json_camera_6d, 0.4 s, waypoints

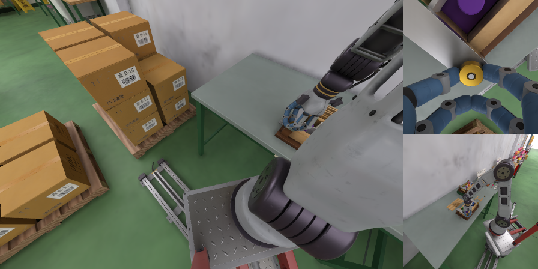R 356 -45 540, -12 55 82, 1 83 -56, 20, tips 16 -17 146, 18 19 146, -18 5 142, -18 -5 142. Base. Camera 519, 0 -56 -83
{"arm": {"position": [0.356, -0.045, 0.540], "rotation": [0.992, 0.062, 0.108, 0.009, 0.831, -0.557], "gripper": 0.020, "thumb": [0.016, -0.017, 0.146], "index": [0.018, 0.019, 0.146], "middle": [-0.018, 0.005, 0.142], "ring": [-0.018, -0.005, 0.142]}, "base": [0.000, 0.000, 0.000]}

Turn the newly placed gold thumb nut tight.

{"arm": {"position": [0.355, -0.044, 0.540], "rotation": [0.992, 0.075, 0.099, -0.007, 0.831, -0.557], "gripper": 0.022, "thumb": [0.016, -0.018, 0.146], "index": [0.018, 0.020, 0.146], "middle": [-0.018, 0.006, 0.142], "ring": [-0.018, -0.006, 0.142]}, "base": [0.000, 0.000, 0.000]}
